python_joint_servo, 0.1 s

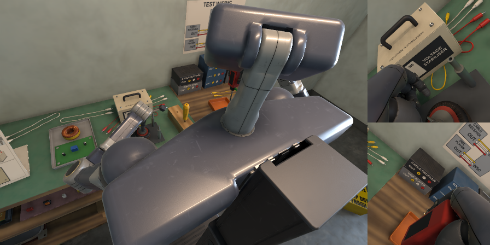R joints 84 79 -46 112 81 -100 19, 396 -373 321, 0 0 -100, 100 0 0, 36, tips 14 13 124, 20 64 127, 3 64 127, -13 55 122, -28 56 109. L joints 32 51 -81 100 21 -82 55, 513 71 72, 0 1 -100, -100 5 0, 32, tips 11 -14 124, 15 -79 125, 6 -44 74, -10 -40 66, -22 -39 59. Torso joints 531. Base. Camera -118 230 789, 57 -38 -73, -48 -87 8
right.servo_j([1.468, 1.383, -0.811, 1.958, 1.411, -1.744, 0.328])
right.gripper.move(0.036)
right.move_thumb(0.014, 0.013, 0.124)
right.move_index(0.020, 0.064, 0.127)
right.move_middle(0.003, 0.064, 0.127)
right.move_ring(-0.013, 0.055, 0.122)
right.move_little(-0.028, 0.056, 0.109)
left.servo_j([0.562, 0.890, -1.414, 1.739, 0.368, -1.429, 0.964])
left.gripper.move(0.032)
left.move_thumb(0.011, -0.014, 0.124)
left.move_index(0.015, -0.079, 0.125)
left.move_middle(0.006, -0.044, 0.074)
left.move_ring(-0.010, -0.040, 0.066)
left.move_little(-0.022, -0.039, 0.059)
torso.move(0.531)
base.move(0.000, 0.000, 0.000)

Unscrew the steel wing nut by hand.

right.servo_j([1.467, 1.385, -0.810, 1.955, 1.413, -1.745, 0.328])
right.gripper.move(0.021)
right.move_thumb(0.018, 0.049, 0.115)
right.move_index(0.020, 0.041, 0.118)
right.move_middle(0.004, 0.052, 0.121)
right.move_ring(-0.012, 0.055, 0.122)
left.servo_j([0.535, 0.896, -1.402, 1.719, 0.369, -1.426, 0.972])
left.gripper.move(0.031)
left.move_thumb(0.016, -0.015, 0.125)
left.move_little(-0.021, -0.039, 0.060)
